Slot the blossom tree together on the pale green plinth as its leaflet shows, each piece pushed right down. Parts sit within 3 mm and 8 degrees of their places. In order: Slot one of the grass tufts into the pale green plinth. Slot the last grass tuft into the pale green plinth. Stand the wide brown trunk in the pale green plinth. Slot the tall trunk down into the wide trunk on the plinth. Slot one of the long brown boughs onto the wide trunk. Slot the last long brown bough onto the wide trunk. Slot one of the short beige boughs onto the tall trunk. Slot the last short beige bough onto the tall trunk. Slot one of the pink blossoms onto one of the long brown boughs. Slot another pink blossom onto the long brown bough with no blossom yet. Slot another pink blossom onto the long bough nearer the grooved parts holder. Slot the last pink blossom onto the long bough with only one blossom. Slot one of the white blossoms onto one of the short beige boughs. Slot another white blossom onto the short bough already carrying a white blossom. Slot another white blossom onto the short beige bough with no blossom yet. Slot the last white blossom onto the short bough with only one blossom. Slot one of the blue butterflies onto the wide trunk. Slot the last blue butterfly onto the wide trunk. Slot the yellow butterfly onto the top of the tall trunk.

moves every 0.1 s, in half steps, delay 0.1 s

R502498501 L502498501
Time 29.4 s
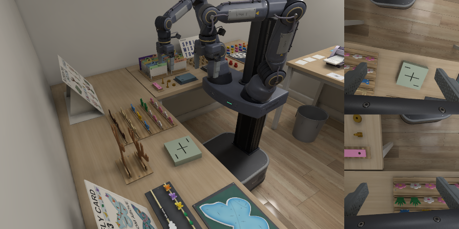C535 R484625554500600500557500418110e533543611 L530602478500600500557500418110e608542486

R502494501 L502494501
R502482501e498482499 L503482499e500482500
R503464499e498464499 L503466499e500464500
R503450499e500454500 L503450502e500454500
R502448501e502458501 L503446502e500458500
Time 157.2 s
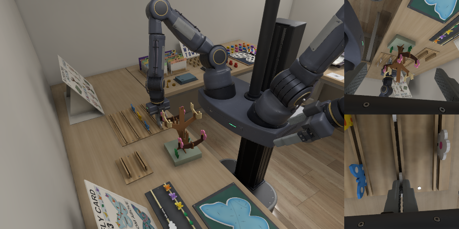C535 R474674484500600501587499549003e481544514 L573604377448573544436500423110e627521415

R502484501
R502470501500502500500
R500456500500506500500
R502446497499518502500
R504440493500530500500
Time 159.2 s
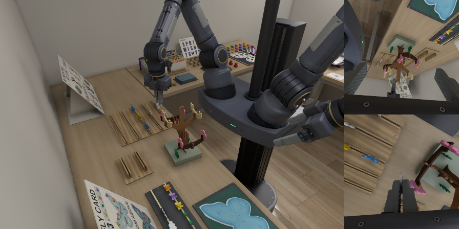C535 R479629462500600500584500445003e507524519 L573604377448573544436500423110e627521414

R508466462500536500500
R509466461500538500500
R510466459500538500500
R511468457500536500500
R511470454500536500500
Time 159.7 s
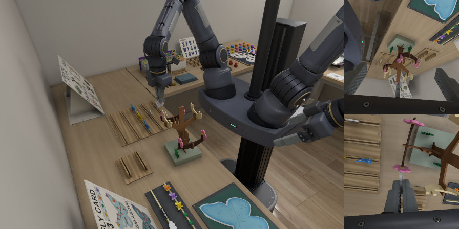C535 R481620451500600501561500420003e508524514 L573604377448573544436500423110e627521414

R510472452500536500500
R511476450499536502500
R510488459499524502500
R508498469497514501500
R504502486498506499500
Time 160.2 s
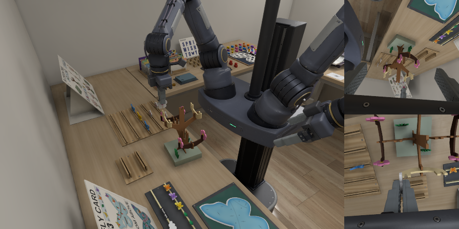C535 R483616440500600500539500408003e508524506 L573604377448573544436500423110e627521415

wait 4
R501500503
hold
hold
R502506504
R502512504500498500500
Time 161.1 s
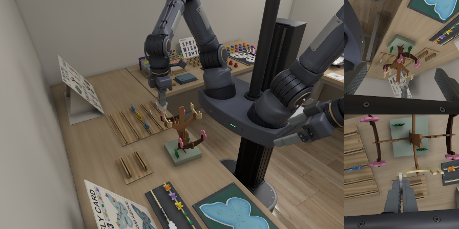C535 R484616439500600500538500407003e507525506 L573604377448573544436500423110e627521415

R501516506
R501516506
R501518503
R501520503
R501520503
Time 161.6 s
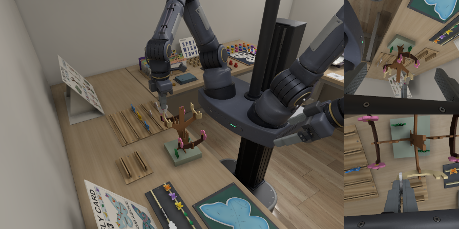C535 R484621439500600500539500408003e506525504 L573604377448573544436500423110e627521415

R501518503
hold
hold
R502498501
hold
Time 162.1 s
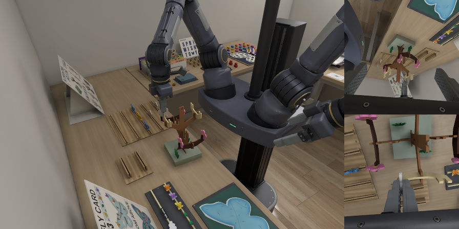C535 R484624439500600500539500408003e506526503 L573604377448573544436500423110e627521415

hold
hold
R501500503500500500515
hold
hold
hold
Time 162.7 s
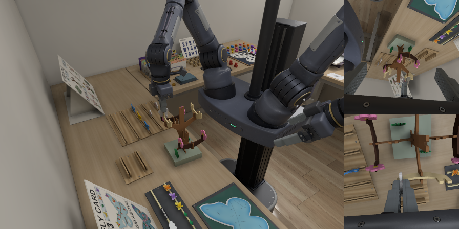C535 R484624439500600500539500408003e506526503 L573604377448573544436500423110e627521415

hold
hold
R501490503
R501476503
R497462512498506499500
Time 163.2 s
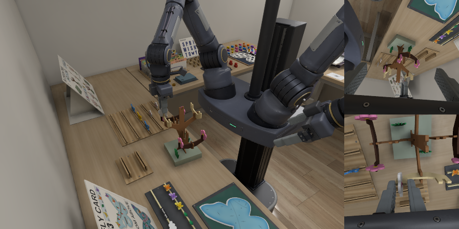C535 R484623439500600500539500408018e506525504 L573604377448573544436500423110e627521415

R491456532500514500500
R484468554500524500500
R480496571500530500500
R477520576500536500500
R475532575500538500500
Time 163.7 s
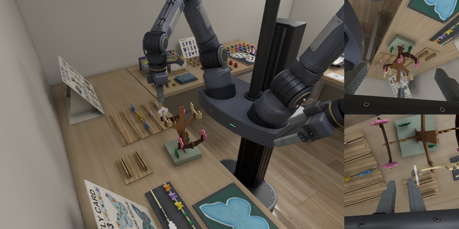C535 R480617451500600500521500402018e510523515 L573604377448573544436500423110e627521414

R477536571500538500500
R478538570500538500500
R481540566502536501500
R482542564502536501500
R482542564500538500500
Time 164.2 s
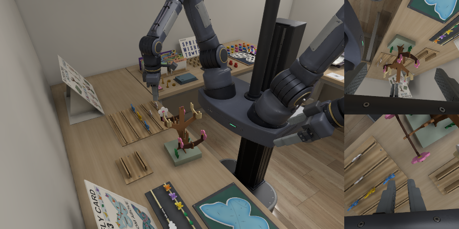C535 R474627468500600500487500401018e510522520 L573604377448573544436500423110e627521414

R480542563499538502500
R481542562499538502500
R482544560500538500500
R483546558500536500500
R482548560502536501500
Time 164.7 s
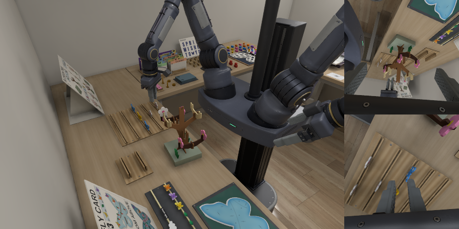C535 R469639484500600500454500411018e507524521 L573604377448573544436500423110e627521414

R482548560502538501500
R482548557500538500500e468518501
R483554558500538500500
R482558560499536502500
R483558556501536503500
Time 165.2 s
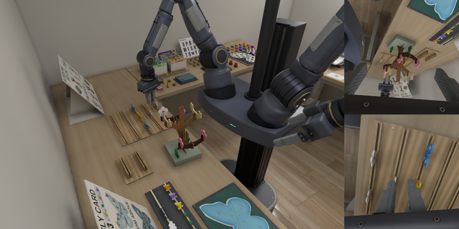C535 R464653499500600500427500432018e499529520 L573604377448573544436500423110e627521415

R485560552500536500500
R488554540500526500500
R494542524500516500500
R498526511
hold
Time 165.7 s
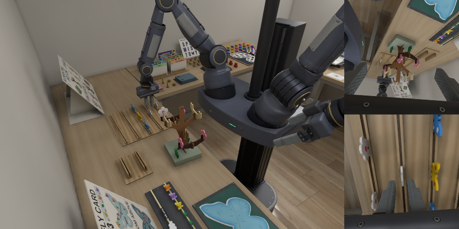C535 R460666509500600500413500451018e489536519 L573604377448573544436500423110e627521415

hold
R502498501
hold
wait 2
R503500499
hold
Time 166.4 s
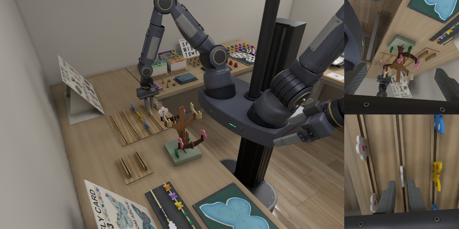C535 R460667509500600500413500450018e489536519 L573604377448573544436500423110e627521414

hold
R502498501
hold
R502500501
R501514498499502502500
R499528497
R501532498
R500526500
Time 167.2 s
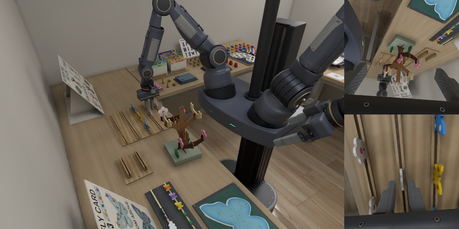C535 R460671509500600500413500451018e485540517 L573604377448573544436500423110e627521415

R502516501
hold
hold
R502498501500500500481
hold
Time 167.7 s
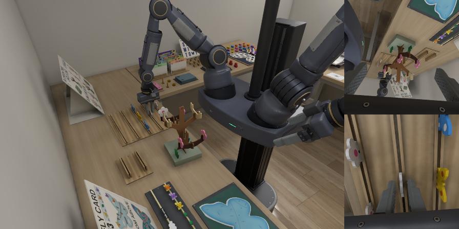C535 R460674509500600500413500451018e484541517 L573604378448573544436500423110e627521415

hold
hold
hold
hold
R502498501
R502492501
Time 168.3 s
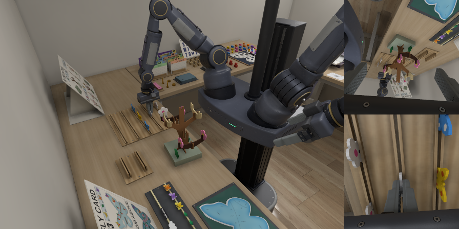C535 R460674509500600500413500451003e484541517 L573604377448573544436500423110e627521415

R502482501
R503466499500498500500
R503448495500494500500
R509426479500484500500
R515412462500472500500
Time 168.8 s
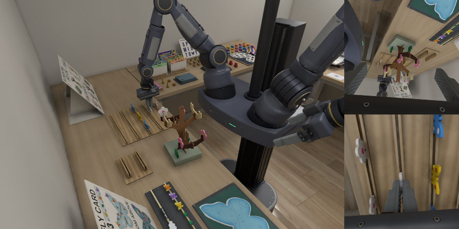C535 R461663507500600499415499447003e492534519 L573604378448573544436500423110e627521415

R522410445502464501500
R524414434501460498500
R527420429501460498500
R527426427500460500500
R528432425500460500500
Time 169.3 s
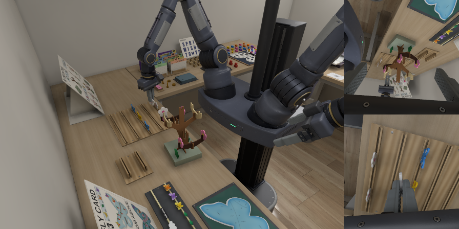C535 R467641490499600500439500421003e508524521 L573604377448573544436500423110e627521414

R527434422500460500500
R529438423500460500500
R530440422498460499500
R530444422499462497500
R529444419500462500500
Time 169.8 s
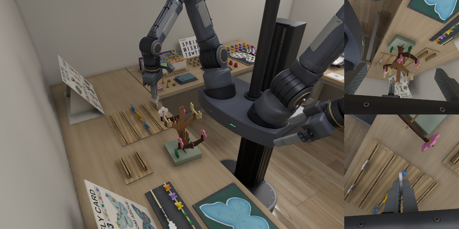C535 R474625469500600500471500404003e513521520 L573604377448573544436500423110e627521414

R530446414500460500500e494502477
R533450414500460500500
R534454412500460500500
R534458408498460499500
R534464405498460499500
